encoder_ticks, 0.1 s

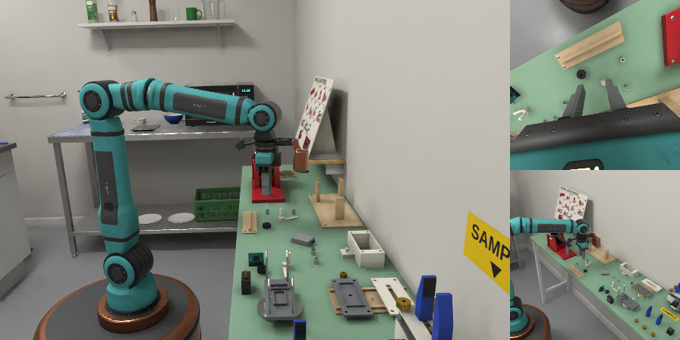R joints 7 -6 106 1 80 -6, 586 -61 112, 0 1 -100, 1 100 1, 38. Camera 761 -1205 490, -17 95 -26, 98 17 -3
2126,1976,3255,2054,2961,1976,38

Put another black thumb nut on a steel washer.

2168,1987,3283,2047,2920,1823,38
